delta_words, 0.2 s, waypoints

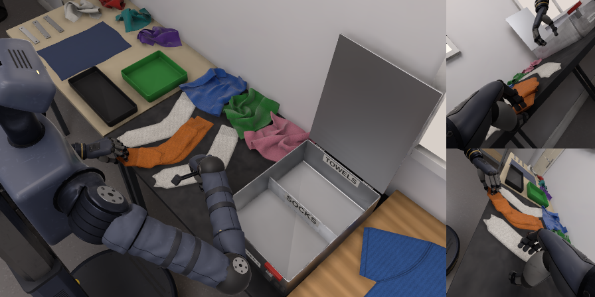R -95 1158 765, 0 100 0, -37 0 93, 53, tips 15 13 124, 21 81 125, 4 81 125, -12 81 122, -27 82 109. L -388 1254 921, 58 80 15, -78 60 -19, 8, tips 15 -35 124, 21 -57 125, 4 -58 125, -13 -54 122, -28 -55 109. Base. Camera 2062, -1 79 61, 100 1 0

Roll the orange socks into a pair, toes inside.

R right 0 close 1t500500500i500500500m500499500r500500499l500499500 L left 1 up 2 near 1 tipnear 2 tipleft 7 close 1t500499500i500501500m500500500r500500500l500500500 B500500500
